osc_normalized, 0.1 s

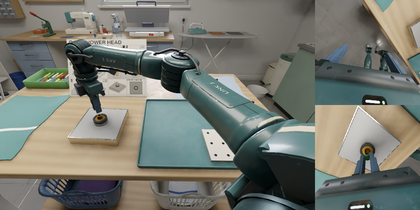R 598 -114 104, 0 0 -100, -99 -14 0, 15. L 481 244 253, 0 0 -100, 0 -100 0, 110. Base. Head -35 36. Camera 101 -50 440, 67 -46 -59, -57 -82 0

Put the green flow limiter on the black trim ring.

[-0.001, 0.005, -0.012, 0.002, -0.010, 0.000, 1.00, 0.000, 0.000, 0.000, 0.000, 0.000, 0.000, -1.00, 0.000, 0.000, 0.000, 0.000, 0.000]
